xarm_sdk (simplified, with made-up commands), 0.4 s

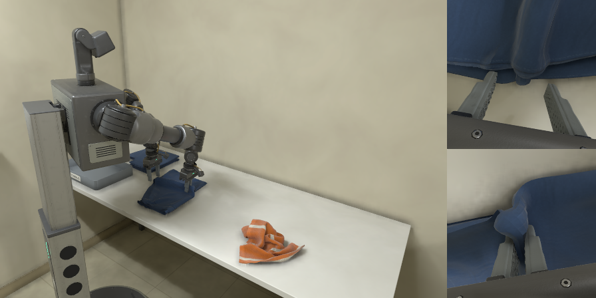R 511 43 26, -5 9 -99, -91 -41 0, 9. L 413 247 42, 2 -4 -100, -89 -45 0, 60. Base. Camera -267 -1270 850, 57 74 -36, 80 -60 4
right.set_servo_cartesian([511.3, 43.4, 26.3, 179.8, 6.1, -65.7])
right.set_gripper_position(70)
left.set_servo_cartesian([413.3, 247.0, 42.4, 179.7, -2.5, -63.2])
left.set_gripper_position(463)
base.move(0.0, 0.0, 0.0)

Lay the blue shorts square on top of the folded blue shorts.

right.set_servo_cartesian([511.5, 43.2, 26.5, 179.8, 6.1, -65.8])
right.set_gripper_position(42)
left.set_servo_cartesian([416.0, 238.5, 57.7, 179.7, -2.5, -64.8])
left.set_gripper_position(501)
